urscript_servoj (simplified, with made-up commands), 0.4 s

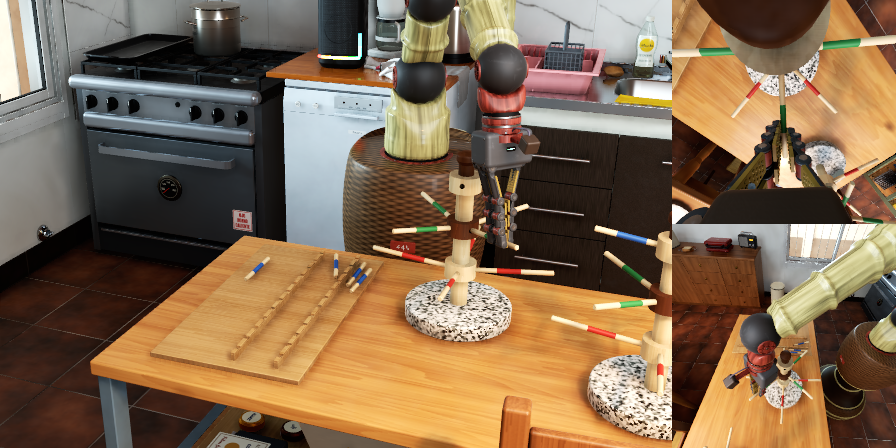R joints -19 25 24 69 3 55 159, 705 247 218, 11 8 -99, -62 78 0, 8. Torso joints 177. Base. Camera 2093 287 795, -90 -21 -38, -23 97 0
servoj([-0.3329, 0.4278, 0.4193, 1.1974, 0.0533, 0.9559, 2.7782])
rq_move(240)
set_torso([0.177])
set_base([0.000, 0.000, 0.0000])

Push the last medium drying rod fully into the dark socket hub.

servoj([-0.3241, 0.3926, 0.4369, 1.2388, 0.0563, 0.9397, 2.7673])
rq_move(255)
set_base([0.000, 0.000, -0.0003])
